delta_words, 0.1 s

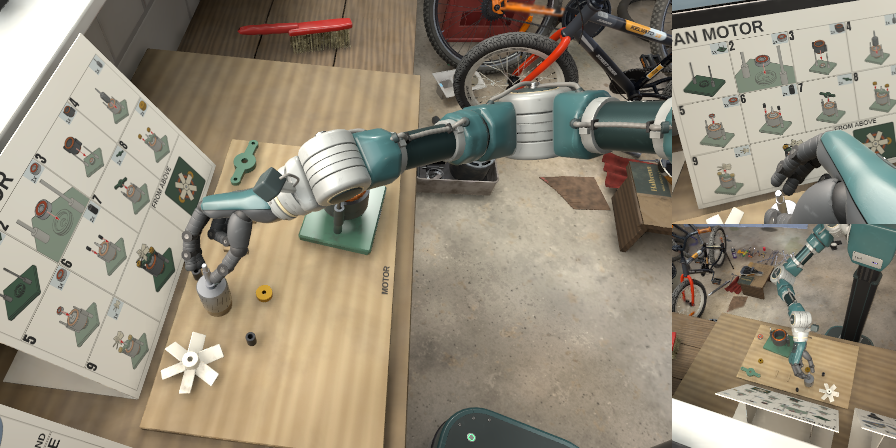R -155 597 334, -37 74 -56, -83 1 56, 20, tips 15 29 125, 24 64 125, 6 64 125, -10 40 66, -22 39 59. Camera 721, 2 83 56, 100 -3 0

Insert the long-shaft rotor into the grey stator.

R down 10 tipaway 0t500500500i500500500m500500500r500500500l500500499
